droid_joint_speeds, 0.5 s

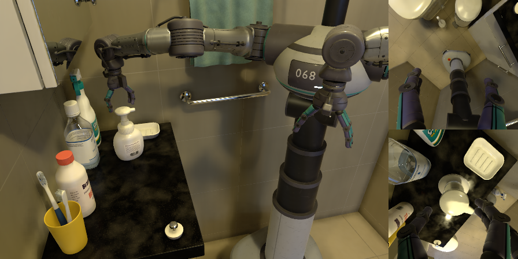R joints 104 15 -78 72 -108 79 -74, 287 -488 187, 0 0 -100, -99 16 0, 60, tips 0 -36 96, 8 35 96, -8 35 97. L joints 119 30 78 116 114 82 -8, 271 66 251, 0 0 -100, 0 -100 0, 83, tips 0 50 96, 8 -49 97, -8 -49 97. Torso joints 361. Camera 792 121 555, -70 -48 -52, -55 84 -4

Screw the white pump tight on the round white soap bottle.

[-0.01, 0.04, 0.19, 0.02, -0.06, -0.19, -1.33, 0.28, 0.000, 0.000, 0.000, 0.000, 0.000, 0.000, 0.000, 0.000, 0.000, 0.00, 0.00, 0.00, 0.00, 0.00, 0.00, 0.00, 0.00, 0.000, 0.000, 0.000, 0.000, 0.000, 0.000, 0.000, 0.000, 0.000, 0.000]
